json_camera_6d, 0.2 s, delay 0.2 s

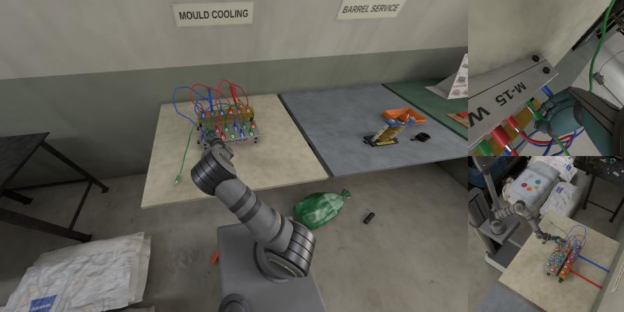R -118 -134 842, 13 -73 67, -98 -1 18, 8, tips 14 30 104, 21 51 106, 4 49 105. Base. Head -9 52. Camera 676, 0 -62 -78
{"arm": {"position": [-0.118, -0.134, 0.842], "rotation": [0.129, 0.683, 0.718, -0.983, -0.007, 0.184], "gripper": 0.008, "thumb": [0.014, 0.030, 0.104], "index": [0.021, 0.051, 0.106], "middle": [0.004, 0.049, 0.105]}, "base": [0.000, 0.000, 0.000], "head": [-0.149, 0.899]}

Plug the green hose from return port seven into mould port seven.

{"arm": {"position": [-0.118, -0.132, 0.845], "rotation": [0.130, 0.682, 0.720, -0.984, -0.001, 0.178], "gripper": 0.000, "thumb": [0.015, 0.052, 0.094], "index": [0.018, 0.040, 0.101], "middle": [0.004, 0.037, 0.099]}, "base": [0.000, 0.000, 0.000], "head": [-0.149, 0.899]}
